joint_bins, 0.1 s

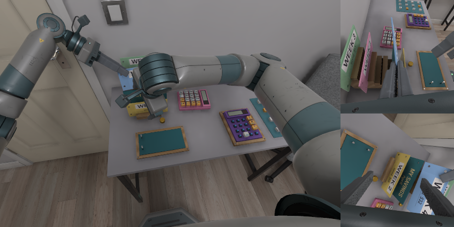R joints 72 19 -75 131 -130 104 -11, 531 12 214, 50 18 -85, 80 29 53, 112. L joints 62 27 -44 79 -82 88 -38, 682 71 233, -10 -73 -67, -97 -7 22, 4. Torso joints 720. Base. Head -10 53. Camera 130 -12 657, 60 -11 -80, -17 -98 0

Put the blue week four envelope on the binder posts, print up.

128 128 128 128 128 128 128 223 124 129 129 130 134 128 138 0 128 128 128 128 128 128
